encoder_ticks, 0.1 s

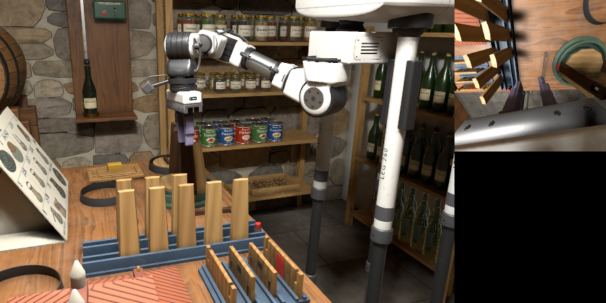R joints 62 109 -79 118 -66 89 49, 641 16 237, -3 4 -100, 15 -99 -5, 32. Torso joints 665. Base. Camera 893 978 502, -34 -90 -29, -94 35 2
2753,3284,1146,3396,1298,3060,2610,32,665,0,0,2048

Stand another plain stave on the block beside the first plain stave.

2631,3295,1107,3348,1273,3048,2749,32,665,0,0,2048
